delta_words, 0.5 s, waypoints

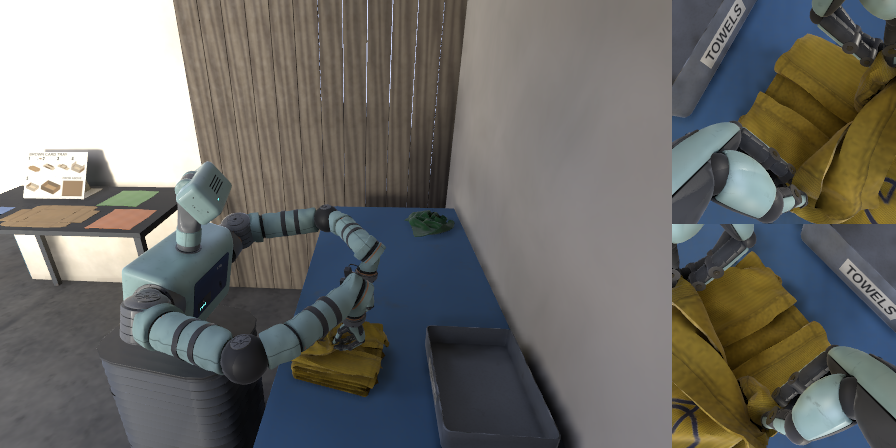R -9 716 791, -66 73 17, 74 67 1, 0, tips 14 31 104, 18 41 105, 4 35 104. L 26 715 928, -66 73 17, -65 -67 37, 0, tips 13 -29 105, 18 -40 105, 3 -38 104. Base. Camera 848, -1 42 91, 100 2 0

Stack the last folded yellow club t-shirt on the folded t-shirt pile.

R right 5 down 4 near 1t504536479i495474485m501491493 L right 5 down 3 near 1 ccw 1 tipleft 1t505463479i496525485m501510493 B500500500
